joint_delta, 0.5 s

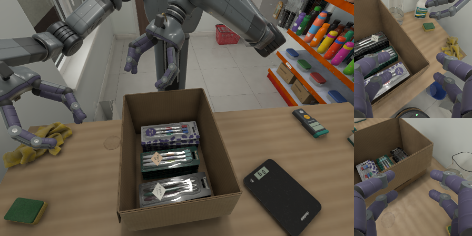R joints 49 45 -14 67 -92 88 -147, 769 -334 309, 41 64 -65, 85 -53 0, 66, tips 22 -43 176, 22 42 176, -22 42 176, -22 -42 176. L joints 64 26 -51 111 -125 80 -52, 592 -136 321, 51 -51 -69, -55 -81 18, 87, tips 23 54 176, 22 -53 176, -22 -53 176, -22 53 176. Torso joints 736. Camera 1046 -97 657, -63 8 -77, 11 99 2

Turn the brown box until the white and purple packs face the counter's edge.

R501500500499502504500501t500500500i500500500m500500500r500500500 L499502502499507501495501t500500500i500500500m500500500r500500500
